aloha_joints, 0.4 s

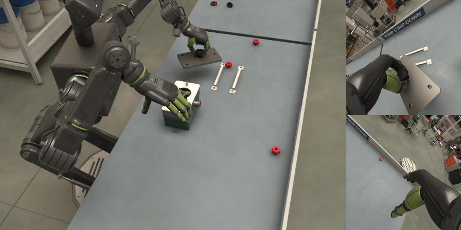R joints 138 69 -84 102 -83 105 -146, 380 -354 355, 0 0 -100, 100 0 0, 96, tips 15 -12 123, 21 106 124, 4 106 125, -13 107 122, -28 104 102. L joints 116 62 -101 136 71 -87 85, 401 221 123, 0 1 -100, -98 -18 0, 13, tips 15 -31 124, 24 -61 125, 5 -59 125, -9 -40 60, -19 -35 59. Torso joints 284. Base. Camera 565 -1064 1092, -16 68 -72, 98 16 -7
[2.029, 1.081, -1.755, 2.377, 1.234, -1.511, 1.479, 0.14, 0.015, -0.031, 0.124, 0.024, -0.061, 0.125, 0.005, -0.059, 0.125, -0.009, -0.040, 0.060, -0.019, -0.035, 0.059, 2.408, 1.212, -1.461, 1.778, -1.442, 1.840, -2.554, 1.00, 0.015, -0.012, 0.123, 0.021, 0.106, 0.124, 0.004, 0.106, 0.125, -0.013, 0.107, 0.122, -0.028, 0.104, 0.102, 0.284, 0.000, 0.000, 0.000]

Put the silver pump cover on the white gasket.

[2.170, 0.615, -1.737, 2.220, 1.509, -1.775, 2.074, 0.00, 0.018, -0.053, 0.116, 0.021, -0.049, 0.121, 0.005, -0.050, 0.121, -0.010, -0.040, 0.059, -0.019, -0.036, 0.059, 2.409, 1.214, -1.460, 1.780, -1.440, 1.841, -2.553, 1.00, 0.015, -0.012, 0.123, 0.021, 0.106, 0.124, 0.004, 0.106, 0.125, -0.013, 0.107, 0.122, -0.028, 0.104, 0.102, 0.284, 0.000, 0.000, 0.000]
